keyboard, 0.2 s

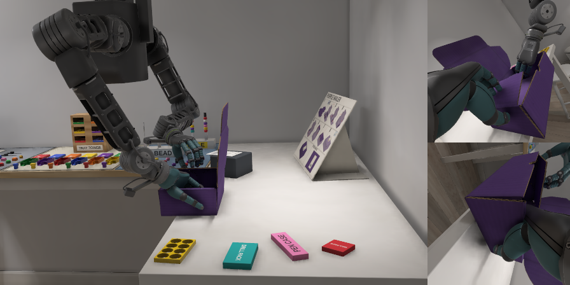R -57 395 1279, 73 65 -20, 17 11 98, 4, tips 12 37 123, 21 56 124, 5 56 124, -12 56 121. L -92 339 1512, 30 83 -46, -41 55 73, 47, tips 15 -16 125, 21 -79 126, 4 -77 125, -13 -78 122. Base. Camera 422, -1 17 99, 100 5 0

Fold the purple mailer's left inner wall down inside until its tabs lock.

R> x4 L> a2 f7 s4 i5 e5 x2 index 0 2 0
